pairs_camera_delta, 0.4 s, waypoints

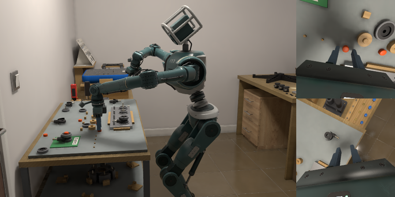R -131 -122 2223, -28 82 50, 70 -19 69, 30. L -267 153 1661, 2 97 24, -10 -24 97, 38. Base. Camera 585, -2 -97 -24

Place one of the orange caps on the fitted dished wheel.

R: position x=+0 y=+0 z=+0 | L: position x=+0 y=+9 z=+2 | base forward=+0 left=+0 turn_left=+0.0
